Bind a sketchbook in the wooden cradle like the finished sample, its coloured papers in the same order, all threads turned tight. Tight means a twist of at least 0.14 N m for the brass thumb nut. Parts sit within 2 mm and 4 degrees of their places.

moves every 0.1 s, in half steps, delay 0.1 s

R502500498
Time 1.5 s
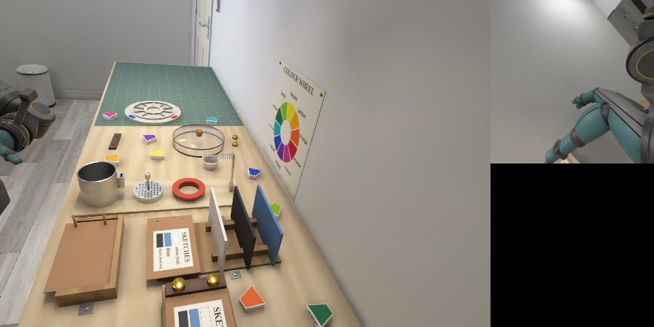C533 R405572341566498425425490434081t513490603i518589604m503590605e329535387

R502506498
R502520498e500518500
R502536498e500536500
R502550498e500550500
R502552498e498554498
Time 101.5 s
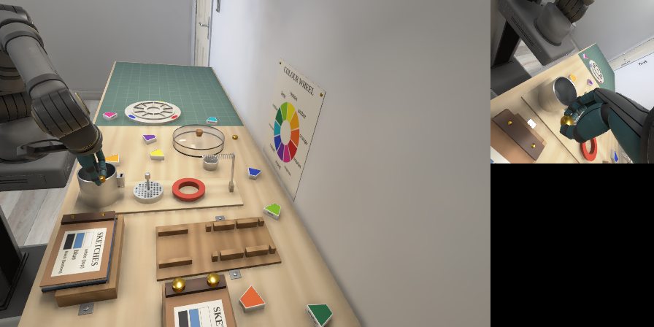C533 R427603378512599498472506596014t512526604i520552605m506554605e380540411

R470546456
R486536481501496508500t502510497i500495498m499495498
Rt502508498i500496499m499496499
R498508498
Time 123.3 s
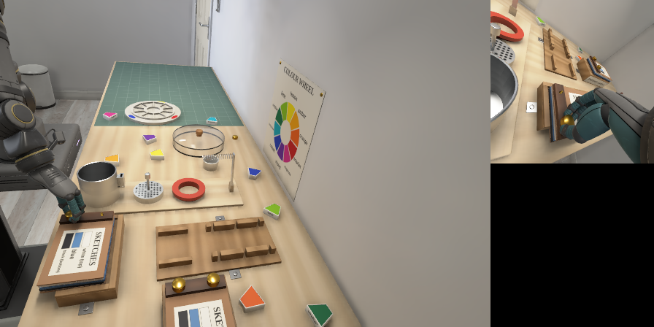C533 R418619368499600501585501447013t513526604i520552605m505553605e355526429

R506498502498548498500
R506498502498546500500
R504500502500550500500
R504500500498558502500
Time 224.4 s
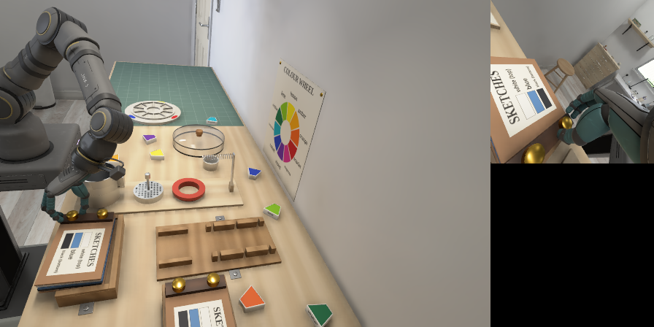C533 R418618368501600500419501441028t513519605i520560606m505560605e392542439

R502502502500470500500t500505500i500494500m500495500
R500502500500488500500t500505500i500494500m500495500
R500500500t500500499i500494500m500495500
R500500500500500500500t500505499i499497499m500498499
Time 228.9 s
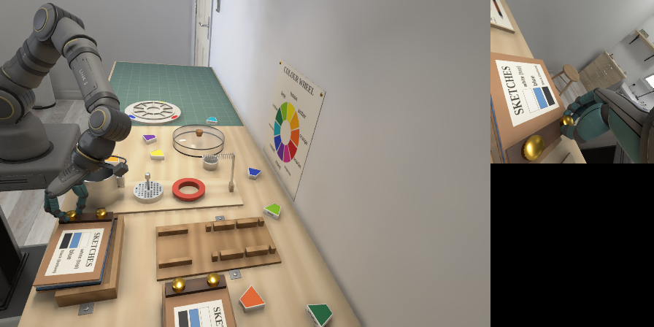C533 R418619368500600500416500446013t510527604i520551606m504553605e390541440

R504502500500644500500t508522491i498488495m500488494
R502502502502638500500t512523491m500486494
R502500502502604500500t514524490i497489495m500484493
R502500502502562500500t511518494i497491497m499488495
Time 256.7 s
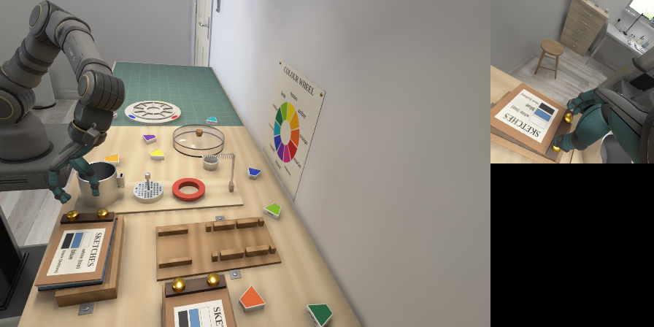C533 R426603364529594482405528489049t512508604i520570605m505570605e389539439

R471542386498468478500
R474544402499472482500
R480544423497478486500
R488546451497486490500
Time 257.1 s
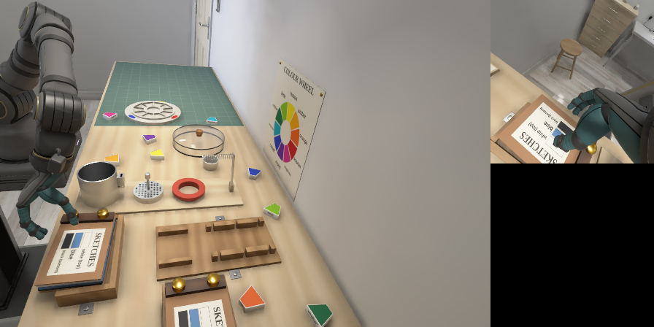C533 R422610348542590488411538475049t512508604i520570605m505570605e388539430

R494548472
R499548488
R502546496
R502534500
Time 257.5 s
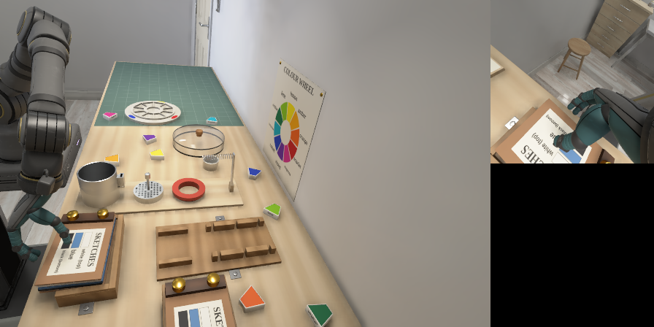C533 R421617343545588489414540470049t512508604i520570605m505570605e389541426

R502520500
hold
hold
hold
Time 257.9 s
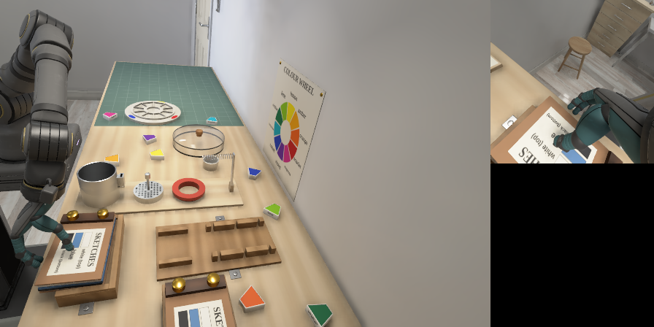C533 R421621343545588489414541470049t512508604i520570605m505570605e391543425

R500500500
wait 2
R504500502
R508500503
R512500503
R512498503
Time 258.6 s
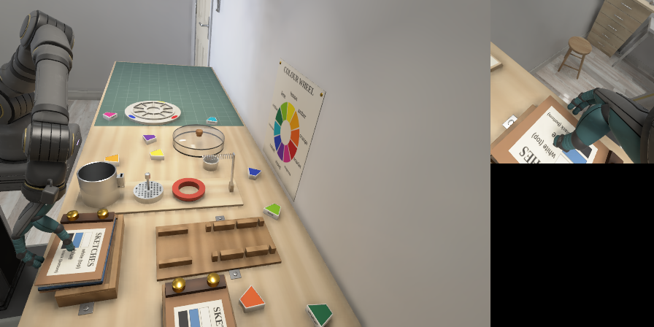C533 R422621343545588489414541470049t512508604i520570605m505570605e391543425

R510498503
R508498503
hold
R506500502i499500500
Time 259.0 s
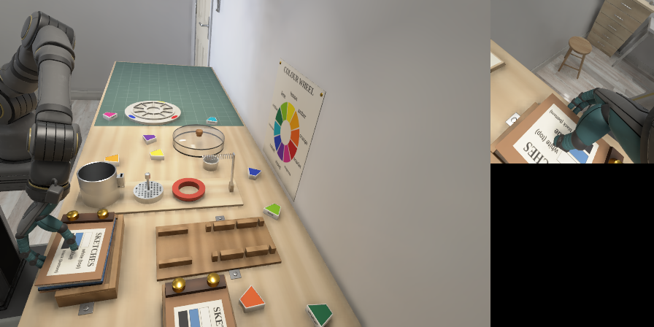C533 R423621343545588488414540470050t512508604i521571605m505571605e392543426

hold
Ri499499500
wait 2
R504500502
Ri500498500
R506500502
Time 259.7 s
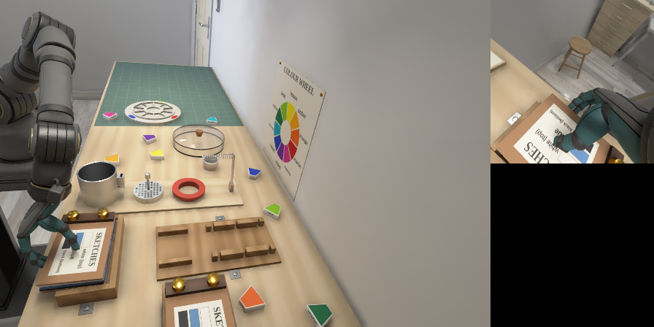C533 R424621343545588488414540470051t512508604i520572605m505571605e392543426

R504500502
Rm501499499
Ri500498500
hold
hold
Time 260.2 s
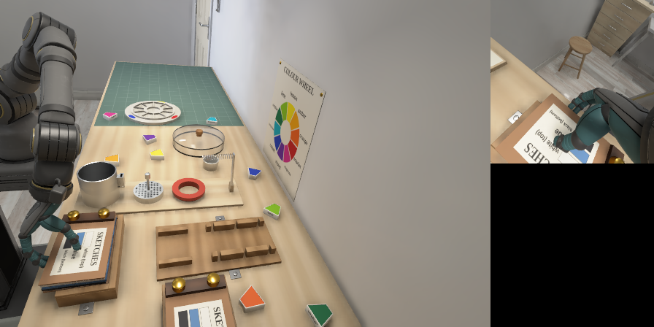C533 R424621344545588489414540470050t512508604i520571605m506571605e392544426

R494484498
R490464501
R497436514498504504500m499500501
R509416533497510510500i500501500
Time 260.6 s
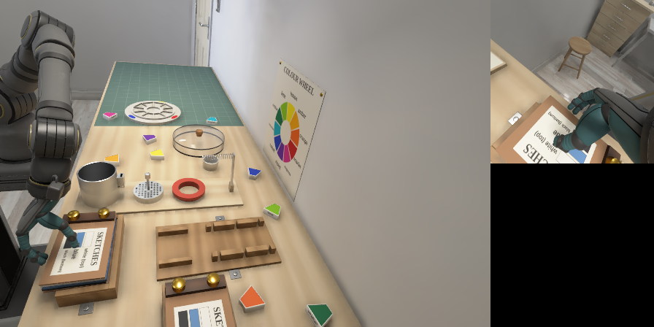C533 R423618344545588488414541470049t512508604i520570605m506570605e391543426

R527412562495520518500i500501500
R539418585494526523500
R542432591494528525500
R539446583494524523500
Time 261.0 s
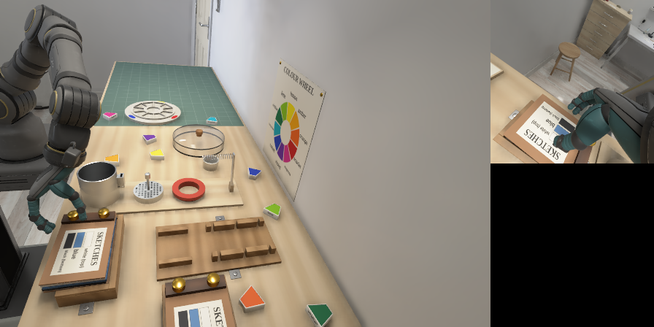C533 R427605353536592482408532478050t512508604i520570605m505571606e390541432

R527462560495518516500
hold
R507490515
R502496506500502502500
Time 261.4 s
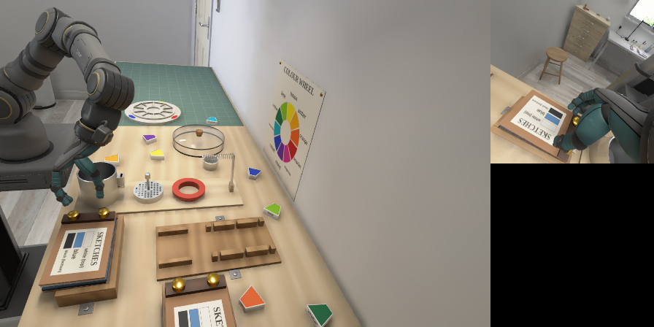C533 R431599362526594477404524486050t512508604i520570605m505571606e392542437

hold
hold
hold
hold
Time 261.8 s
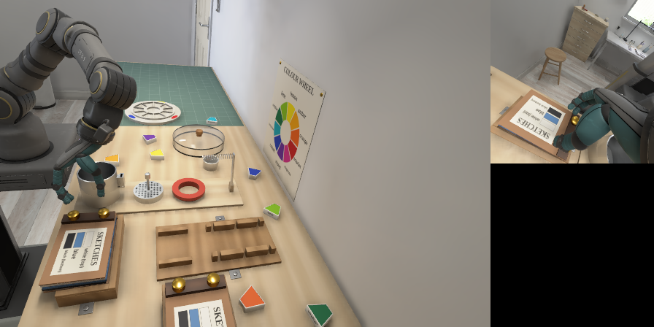C533 R431599362526594477404523487050t512508604i520570605m505571606e392543438

hold
hold
hold
hold
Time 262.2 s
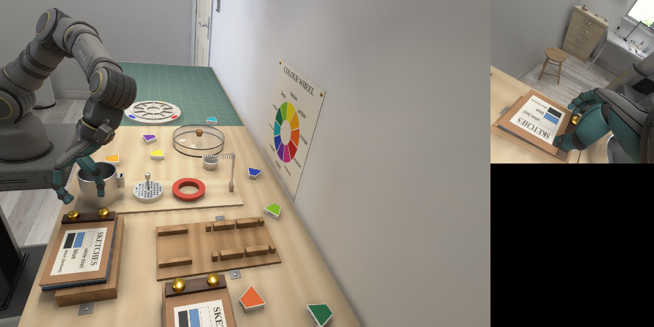C533 R431599362526594477404523487050t512508604i520570605m505571606e392543438

hold
hold
hold
hold
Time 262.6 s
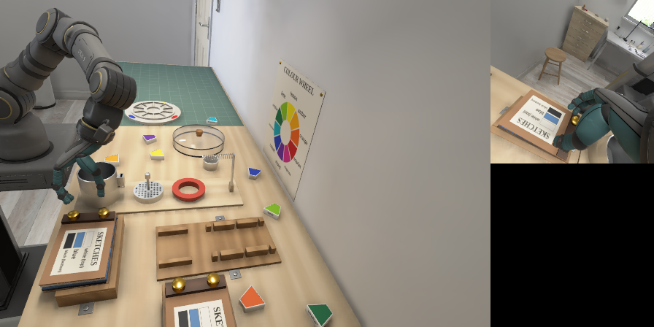C533 R431599362526594477404523487050t512508604i520570605m505571606e392543438

done
